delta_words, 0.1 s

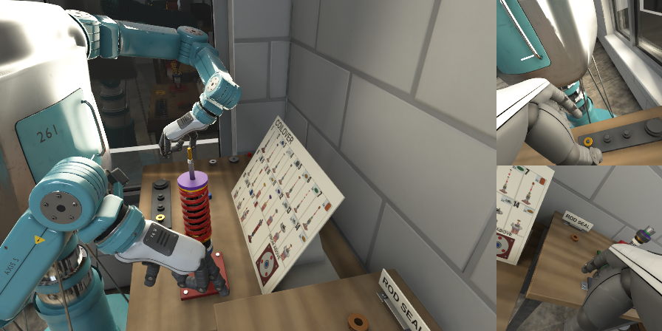R -95 408 328, 2 99 14, 99 0 -16, 72, tips 15 -12 123, 16 105 124, 6 44 74. L -193 421 779, -18 94 30, 88 1 48, 34, tips 15 -13 124, 15 -81 125, 6 -44 74. Base. Camera 1329, 0 51 86, 100 0 0

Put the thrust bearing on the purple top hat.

R right 0 close 1t500500500i500500500m500500500 L right 24 down 36 away 37 tipaway 5 cw 5 tipleft 2t500500500i499500500m500500500 B500500500
